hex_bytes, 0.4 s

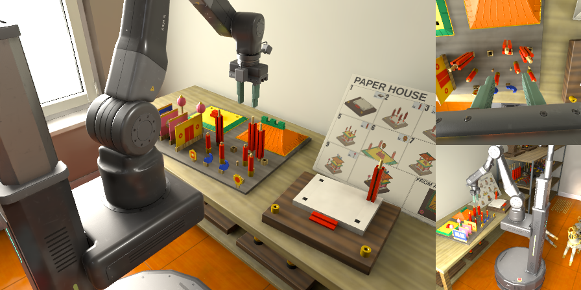R 83 433 982, 0 100 0, 77 -1 -64, 42. Base. Camera 651, -1 52 86, 100 2 0

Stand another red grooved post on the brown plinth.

8333918FF8067FA8209DA800800800
